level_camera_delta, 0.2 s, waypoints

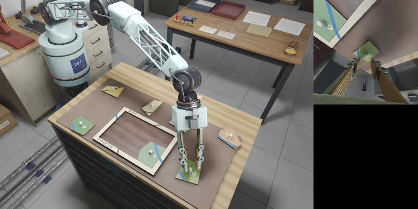R 148 801 448, 9 85 -52, 98 0 18, 40. Base. Camera 882, 1 72 70, 100 -1 0

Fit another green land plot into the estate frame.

R500521500500501500500 B500500500
